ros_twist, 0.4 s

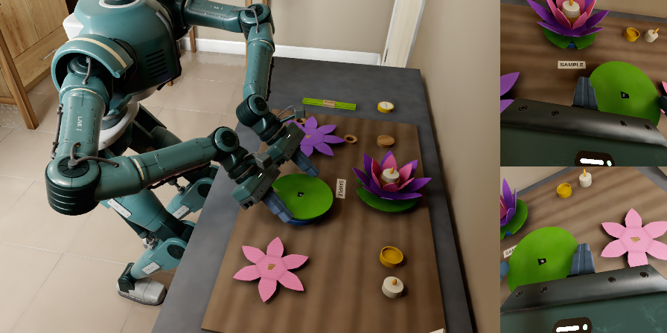R 512 -333 802, 73 -21 -65, -27 -96 2, 0. L 553 -177 803, 75 -16 -64, -22 -98 -2, 0. Base. Camera 581 -957 1472, -17 74 -65, 97 22 -1

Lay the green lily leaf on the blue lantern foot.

right_twist: {linear: {x: 0.000, y: 0.002, z: -0.018}, angular: {x: 0.00, y: 0.00, z: 0.00}}
right_gripper: {position: 0.000}
left_twist: {linear: {x: 0.000, y: 0.002, z: -0.017}, angular: {x: 0.00, y: 0.00, z: 0.00}}
left_gripper: {position: 0.000}
cmd_vel: {linear: {x: 0.000, y: 0.000}, angular: {z: 0.000}}
